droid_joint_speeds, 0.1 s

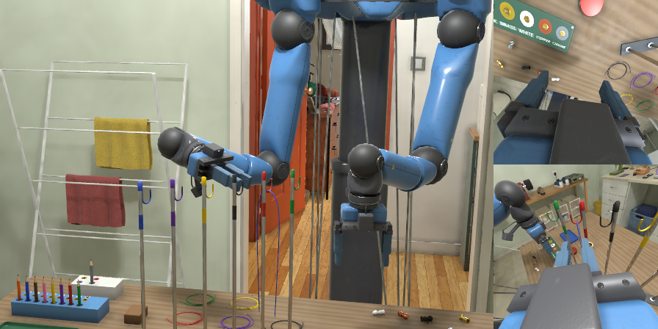R joints 50 5 111 80 -105 -68, 457 -336 1153, 63 73 -26, 76 -65 0, 22. L joints -37 20 88 0 -108 37, 456 -68 981, 0 0 -100, 0 -100 0, 94. Torso joints 805. Camera 1963 -284 1529, -98 -3 -22, -3 100 1

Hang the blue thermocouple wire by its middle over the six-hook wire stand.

[-0.05, 0.00, -0.03, -0.03, 0.05, -0.01, 0.77, 0.00, 0.00, -0.01, 0.00, 0.00, 0.00, 0.00, 0.000]
